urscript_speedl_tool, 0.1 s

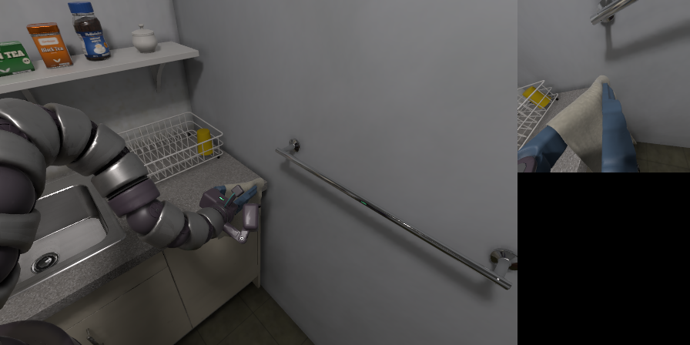R -25 559 624, 43 29 85, 81 29 -51, 2. Camera 1594, 0 61 79, 100 0 0

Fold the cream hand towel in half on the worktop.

speedl(in_tool([-0.042, -0.059, 0.032, 0.06, 0.02, -0.09]), a=5)
rq_move(255)
